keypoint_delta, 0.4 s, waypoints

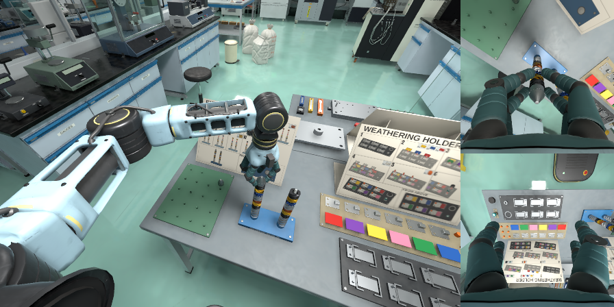R 501 255 72, 0 100 0, -95 0 32, 112, tips 19 -66 131, 19 66 131, -19 66 131, -19 -66 131. L 83 451 344, 0 100 0, 94 0 34, 8, tips 19 13 129, 19 -11 128, -19 -19 132, -19 18 132. Base. Head 19 46. Camera 687, 0 72 70, 100 0 0

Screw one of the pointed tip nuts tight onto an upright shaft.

R500500500 L501501500491499498506499504t500481490i500526485m500539478r500462478 B500500500
